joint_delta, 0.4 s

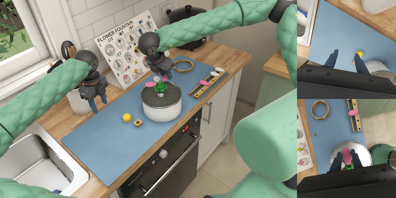R joints 120 25 -104 108 -78 100 -35, 694 -35 182, 14 -36 -92, -92 -38 1, 29. L joints 123 55 -110 114 109 -90 89, 685 281 159, -1 0 -100, 56 -83 0, 50. Torso joints 553. Camera -57 337 799, 70 -26 -67, -42 -90 -10

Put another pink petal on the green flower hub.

R497500499502497498502471
